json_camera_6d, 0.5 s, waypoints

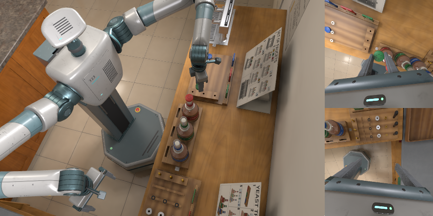R -242 340 955, 14 44 89, -52 80 -31, 128. L 194 -116 1237, 15 44 89, 20 86 -46, 41. Base. Camera 1345, -14 -44 -89
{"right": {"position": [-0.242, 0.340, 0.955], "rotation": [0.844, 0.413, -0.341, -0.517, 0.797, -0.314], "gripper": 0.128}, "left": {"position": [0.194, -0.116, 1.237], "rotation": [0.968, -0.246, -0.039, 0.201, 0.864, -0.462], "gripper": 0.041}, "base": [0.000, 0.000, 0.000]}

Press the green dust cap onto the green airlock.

{"right": {"position": [-0.242, 0.341, 0.955], "rotation": [0.844, 0.413, -0.342, -0.516, 0.797, -0.313], "gripper": 0.128}, "left": {"position": [0.118, 0.002, 1.162], "rotation": [0.970, 0.117, -0.212, -0.197, 0.891, -0.410], "gripper": 0.031}, "base": [0.000, 0.000, 0.000]}
